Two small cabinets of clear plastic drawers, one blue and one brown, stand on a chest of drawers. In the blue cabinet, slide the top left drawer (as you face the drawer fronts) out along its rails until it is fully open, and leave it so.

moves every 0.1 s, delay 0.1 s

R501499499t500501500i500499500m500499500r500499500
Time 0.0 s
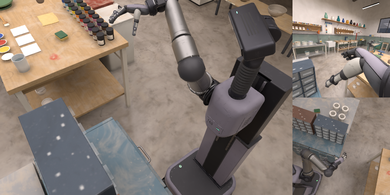C550 R477613438450559437413470540081t513490603i518589604m503590605r489590602e537623392

R494503501501502502500t500509501i500491501m500491500r500491500
R483510504502505504500t500512501i500486501m500488500r500488500
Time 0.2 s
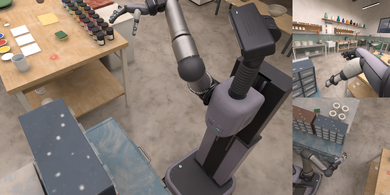C550 R477613438450559437413470540081t513491604i518588605m503589605r489589602e537623392

R468519507503509506500t500514501i500487501m500488500r500489500
R455526510505512508500t500512500i500489500m500488500r500488500e477521488
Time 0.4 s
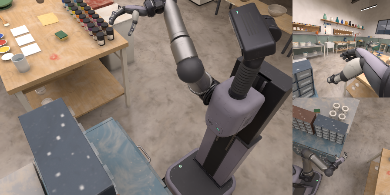C550 R474615439447559439416467542067t513500605i518577605m503580605r490580602e536624391

R448530511506515510500t500512500i500489500m500488500r500488500e472528486
R445532511506518510500t500511500i500490500m500488500r500488500e471534484
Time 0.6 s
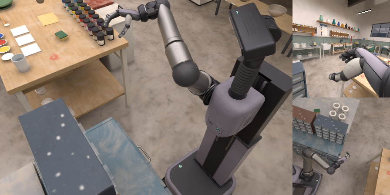C550 R465620441439557445421461547052t513507605i518571606m503573605r490573602e533627390

R446533511505520509500t500511500i500488500m500488500r500488500e473538482
R447533509505522508500t500510500i500494500m500488500r500489500e475542482
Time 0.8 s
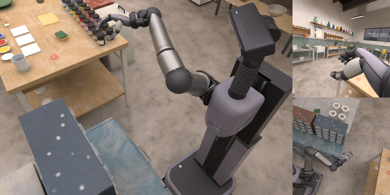C550 R455626444431555454429455554038t513514605i518564606m503565605r490565602e528632387

R449531508505523507500t500508500i500493500m500495500r500495500e478544482
R452529505505524506500t500503500m500496500r500496500e482545483
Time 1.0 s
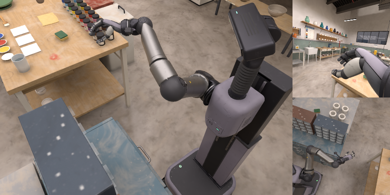C550 R445631446423553465438450561026t513520605i518559606m503558606r490558602e523639384

R456527503505524504500i500497499
R460525502504524503500t501508498i500494498m500496499
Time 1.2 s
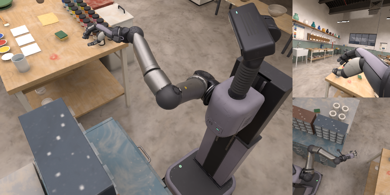C550 R436637448417552478449447568022t513522605i518556606m503557606r490557602e520647381

R464522501504524501500t500502500i500499500m500499500
R468521500505524500500i500501501
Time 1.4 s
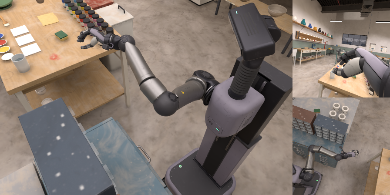C550 R429641449415551491459445573016t513525604i518553604m503554605r490556602e518653379

R474517499508521498500
R480514499510518497500i500501500
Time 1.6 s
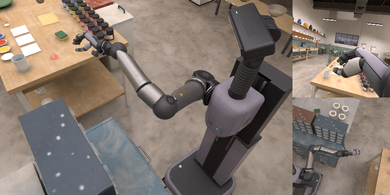C550 R423645449415552505470443576018t513524605i518555606m503555605r490556602e517657378

R485510500512514496500
R489506500515510495500
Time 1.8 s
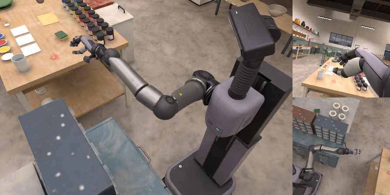C550 R420648450417553517476439576019t513524605i518555605m503555605r490556602e517657378

R491503501518508493500
R493502501520506492500
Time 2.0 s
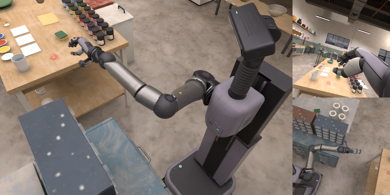C550 R418649450420554527479433571019t513524605i518555605m503555605r490556602e517656378

R493500502521505491500
R494498503521504490500
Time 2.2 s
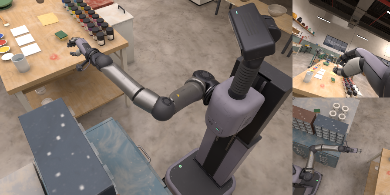C550 R416650451425554538477424561019t513524605i518555605m503555605r490556602e514663378

R494496502521502489500
R494494501521500488500
